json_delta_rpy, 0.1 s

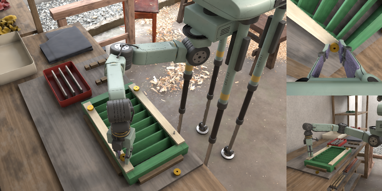R 758 234 108, 0 0 -100, -62 79 0, 25. Base. Camera 1007 747 981, -39 -59 -71, -83 56 0

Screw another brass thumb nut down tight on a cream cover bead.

{"arm": {"position": {"x": 0.0, "y": 0.0, "z": -1.2}, "rotation": {"roll": 0.0, "pitch": 0.0, "yaw": -6.0}, "grip": 0.00}}
